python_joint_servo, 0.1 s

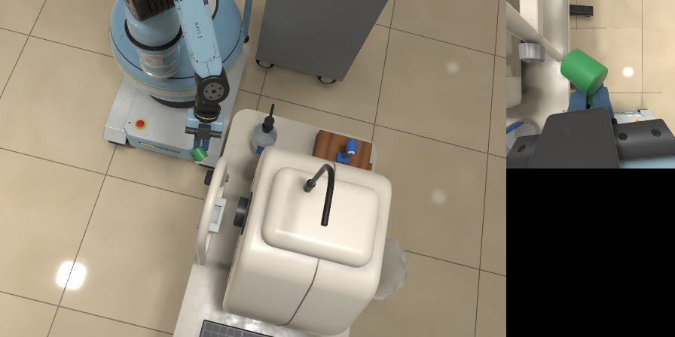R joints -46 11 -4 139 -73 20 100, 571 265 143, 52 0 -86, 16 -98 10, 11. Camera 997 399 1355, -32 2 -95, -23 97 9
arm.servo_j([-0.798, 0.197, -0.072, 2.421, -1.282, 0.356, 1.738])
arm.gripper.move(0.011)

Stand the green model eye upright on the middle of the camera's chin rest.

arm.servo_j([-0.675, 0.183, -0.100, 2.377, -1.273, 0.172, 1.551])
arm.gripper.move(0.000)
